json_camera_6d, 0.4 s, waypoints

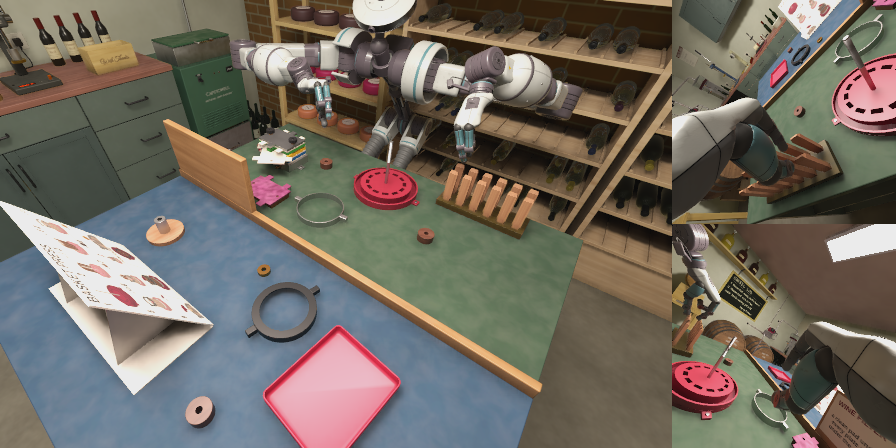R -34 -354 1078, 22 97 -2, 23 -7 -97, 24, tips 21 27 153, 22 89 154, 8 54 93. L 393 -210 972, 19 85 49, 52 -52 68, 8, tips 21 -38 153, 24 -78 154, 8 -54 93. Base. Camera 660, 1 -74 -67
{"right": {"position": [-0.034, -0.354, 1.078], "rotation": [0.948, -0.211, 0.239, 0.229, -0.073, -0.971], "gripper": 0.024, "thumb": [0.021, 0.027, 0.153], "index": [0.022, 0.089, 0.154], "middle": [0.008, 0.054, 0.093]}, "left": {"position": [0.393, -0.210, 0.972], "rotation": [-0.831, -0.126, 0.541, 0.521, -0.516, 0.680], "gripper": 0.008, "thumb": [0.021, -0.038, 0.153], "index": [0.024, -0.078, 0.154], "middle": [0.008, -0.054, 0.093]}, "base": [0.000, 0.000, 0.000]}

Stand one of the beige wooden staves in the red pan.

{"right": {"position": [-0.034, -0.353, 1.077], "rotation": [0.948, -0.211, 0.239, 0.229, -0.071, -0.971], "gripper": 0.023, "thumb": [0.022, 0.027, 0.153], "index": [0.022, 0.089, 0.155], "middle": [0.008, 0.054, 0.093]}, "left": {"position": [0.394, -0.209, 0.972], "rotation": [-0.832, -0.128, 0.541, 0.521, -0.516, 0.680], "gripper": 0.008, "thumb": [0.022, -0.037, 0.153], "index": [0.023, -0.078, 0.155], "middle": [0.009, -0.054, 0.093]}, "base": [-0.003, -0.009, 0.000]}
